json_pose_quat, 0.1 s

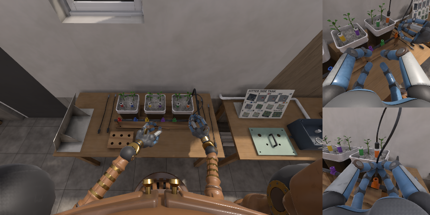R 608 -250 192, 95 32 2, 24 -66 -71, 6, tips 0 -10 176, 13 3 178, 4 15 174, -13 -3 174. L 481 36 246, 72 -50 -49, -13 -78 61, 41, tips 0 30 179, 30 0 179, 0 -30 179, -31 0 179. Base. Head 0 57. Camera 102 0 1116, 54 0 -84, 0 -100 0
{"right": {"position": [0.608, -0.250, 0.192], "rotation": [0.379, -0.681, 0.159, -0.606], "gripper": 0.006, "thumb": [0.000, -0.010, 0.176], "index": [0.013, 0.003, 0.178], "middle": [0.004, 0.015, 0.174], "ring": [-0.013, -0.003, 0.174]}, "left": {"position": [0.481, 0.036, 0.246], "rotation": [0.323, 0.859, 0.070, 0.391], "gripper": 0.041, "thumb": [0.000, 0.030, 0.179], "index": [0.030, 0.000, 0.179], "middle": [0.000, -0.030, 0.179], "ring": [-0.031, 0.000, 0.179]}, "base": [0.000, 0.000, 0.000], "head": [0.000, 0.999]}

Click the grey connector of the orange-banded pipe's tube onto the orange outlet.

{"right": {"position": [0.608, -0.250, 0.189], "rotation": [0.376, -0.683, 0.156, -0.606], "gripper": 0.000, "thumb": [0.000, 0.013, 0.159], "index": [-0.024, 0.000, 0.148], "middle": [0.000, -0.015, 0.152], "ring": [0.015, 0.000, 0.152]}, "left": {"position": [0.481, 0.037, 0.247]}}
